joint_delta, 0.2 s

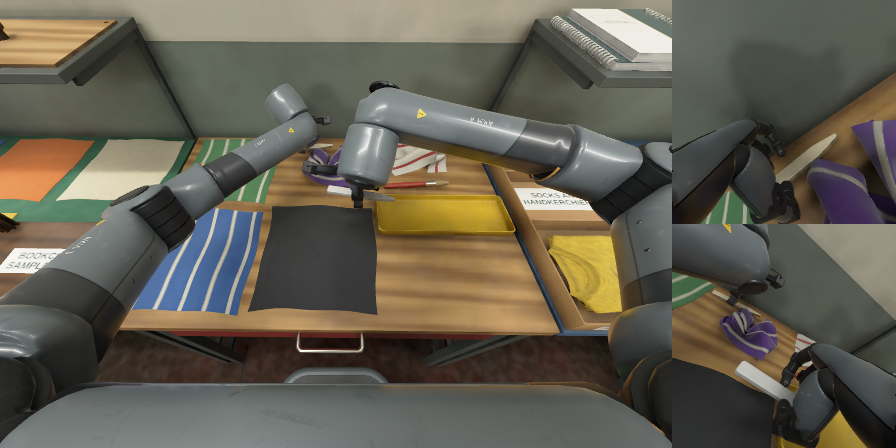R joints 68 52 -61 116 -133 95 -91, 502 -56 873, 0 0 -100, 96 -28 0, 7, tips 17 29 107, 25 60 109, 6 45 65, -13 42 58. L joints 60 26 -55 62 30 -60 55, 771 100 805, 6 0 -100, -100 -6 -6, 19, tips 18 -22 107, 26 -71 109, 6 -44 75, -13 -40 66. Torso joints 559. Base. Head 0 55. Camera 122 0 1303, 57 0 -82, 0 -100 0

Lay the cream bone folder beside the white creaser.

R507462480505486488490493t501504499i500497498m500500500r500500500 L501497499493500504499501t500500500i500500501m500500500r500500501 B500500500
